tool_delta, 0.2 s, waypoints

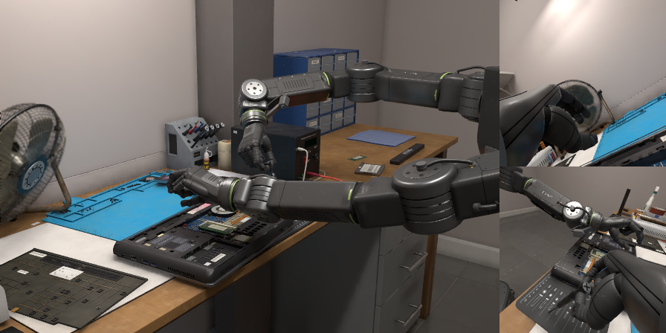R 45 352 1173, 43 87 -23, -48 0 -88, 2, tips 14 28 89, 15 49 91, 5 38 53, -9 36 47, -18 35 42. L -141 359 1024, -69 59 42, 58 79 -17, 23, tips 13 -22 105, 20 -57 106, 5 -57 105, -8 -34 55, -18 -33 50. Camera 450, 0 28 96, 100 0 0

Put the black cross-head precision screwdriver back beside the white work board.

R481498504500491500498t502513494i502488493m500500500r500499500l501499501 L495499507501489513501t500500500i500501500m500501500r500499500l500500500
